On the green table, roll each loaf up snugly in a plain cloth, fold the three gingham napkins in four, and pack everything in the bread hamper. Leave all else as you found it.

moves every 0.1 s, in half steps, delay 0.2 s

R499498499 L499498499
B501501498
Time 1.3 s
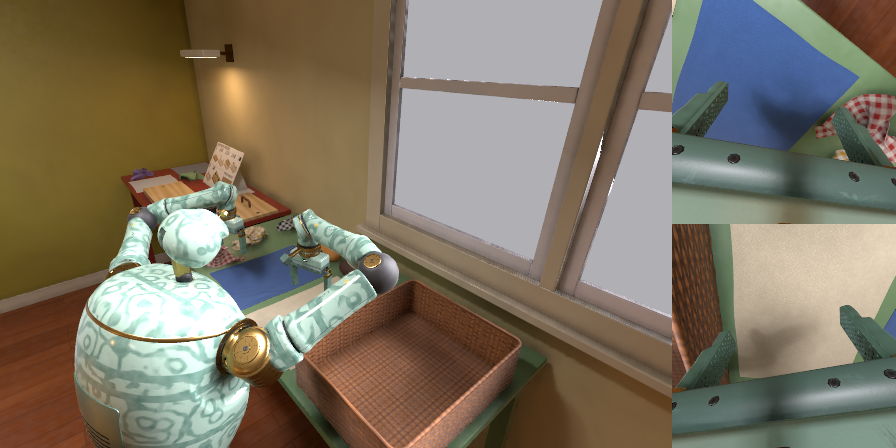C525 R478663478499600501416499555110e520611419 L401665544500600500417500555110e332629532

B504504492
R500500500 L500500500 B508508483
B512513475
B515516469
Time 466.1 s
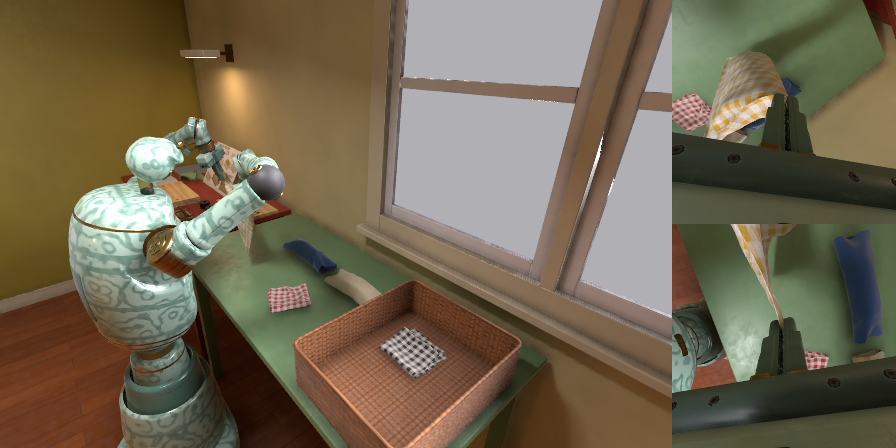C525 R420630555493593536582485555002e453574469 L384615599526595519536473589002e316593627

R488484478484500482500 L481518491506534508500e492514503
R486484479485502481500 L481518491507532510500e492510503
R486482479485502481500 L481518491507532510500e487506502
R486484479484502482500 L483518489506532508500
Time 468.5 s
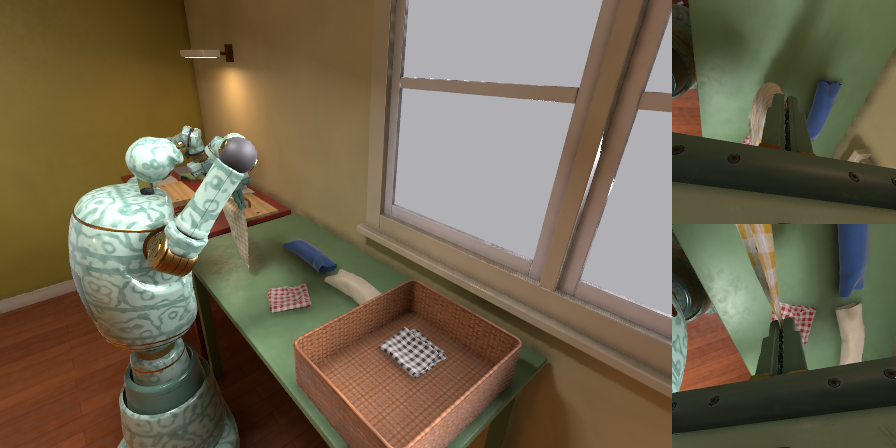C525 R414623546519597515578476558002e436558474 L376623595522596516577472558002e311597628

L499500499506498505500
L500498500510496509500
L500496500515494514500e518456486
L499498501519494518500e519442479
R499498499 L499498501521494519500
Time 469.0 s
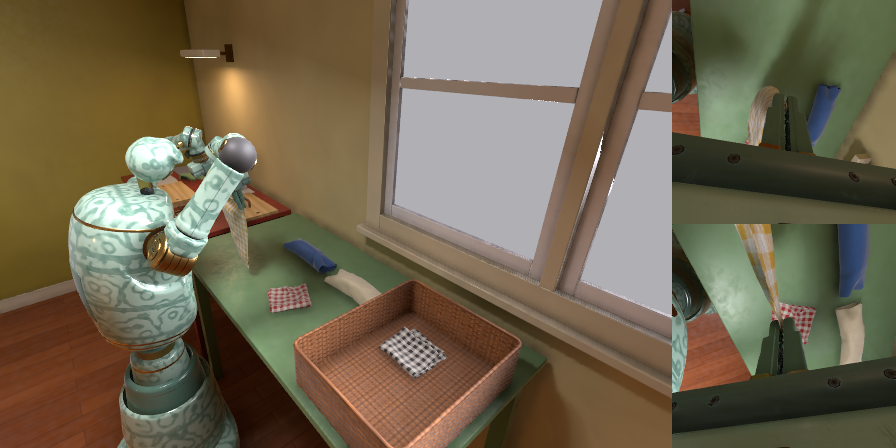C525 R414623546519597515578476558002e436558475 L376623595519596520577473558002e314595628

L499498501519492518500e524444473
L499498504521492516500
L499498501521494516500e523444466
L499498499515496514500
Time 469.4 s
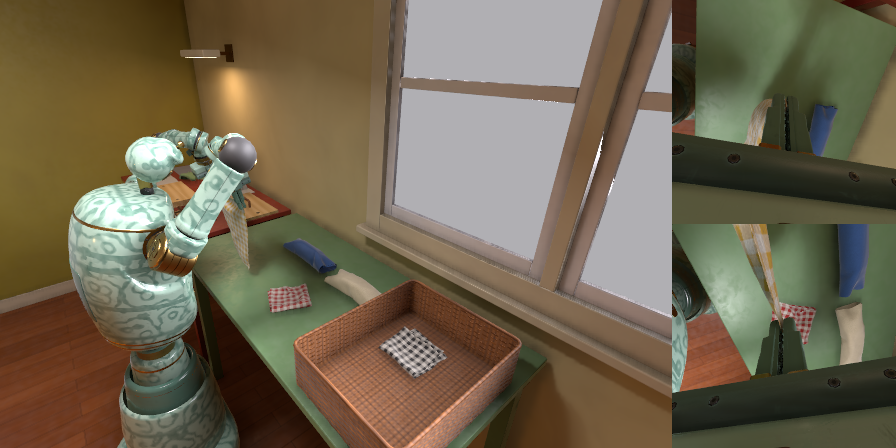C525 R414623546519597515578476558002e436558475 L376623595504594534577475558002e319582623

L500496500510496509500e513468477
L499498501506498505500
hold
hold
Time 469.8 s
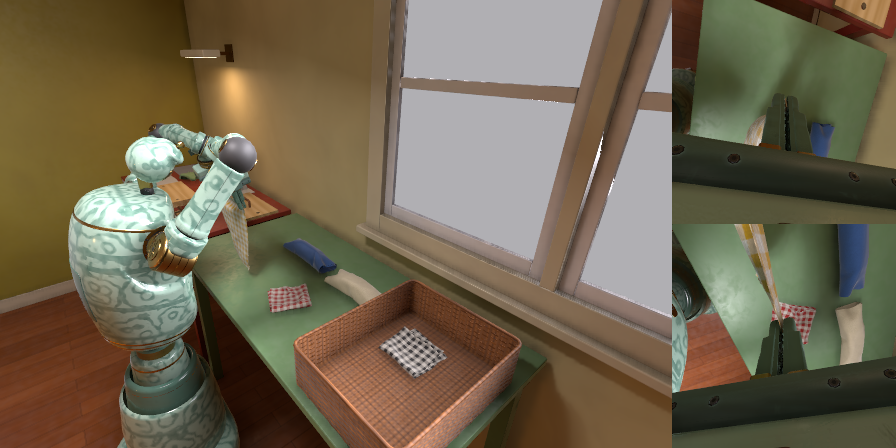C525 R414623546519597515578476558002e436558475 L376623596494589545577476559002e323573617

hold
hold
hold
hold
